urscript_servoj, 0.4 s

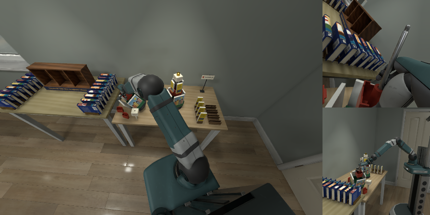R joints -18 48 83 -5 -3, 759 237 240, 29 6 -95, 89 34 30, 50, tips 15 2 124, 15 91 125, 6 44 74. Torso joints 646. Base. Head -19 50. Camera 13 147 873, 60 -20 -77, -32 -95 0
servoj([-0.3104, 0.8323, 1.4529, -0.0905, -0.0603])
rq_move(122)
set_thumb([0.015, 0.002, 0.124])
set_index([0.015, 0.091, 0.125])
set_middle([0.006, 0.044, 0.074])
set_torso([0.646])
set_base([0.000, 0.000, 0.0000])
set_head([-0.3272, 0.8784])

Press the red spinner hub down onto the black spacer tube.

servoj([-0.3009, 0.8239, 1.4637, -0.1094, -0.0302])
rq_move(121)
set_thumb([0.015, 0.003, 0.124])
set_base([0.000, 0.000, -0.0002])
set_head([-0.3283, 0.8784])
